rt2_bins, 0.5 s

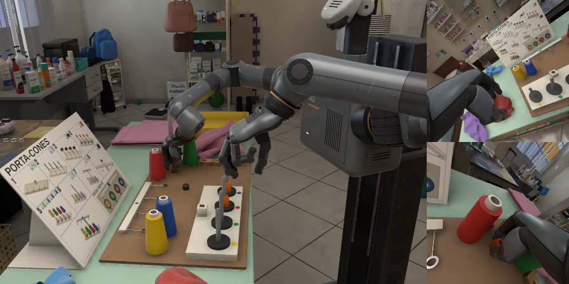R 502 -346 32, 1 -2 -100, 36 -93 2, 17, tips 17 30 123, 25 62 125, 6 64 124, -13 41 58. L 461 219 271, 0 1 -100, -97 25 0, 34, tips 17 -21 124, 26 -72 124, 6 -73 125, -13 -40 66. Camera 749 888 623, -29 -88 -37, -95 32 -3

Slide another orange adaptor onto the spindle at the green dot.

0 126 143 178 128 128 147 250 128 128 128 128 128 128 128 128 128 128 128 128 128 128 128 128 128 128 164 128 128 128 128 128 128 128 128 128 128 128 128
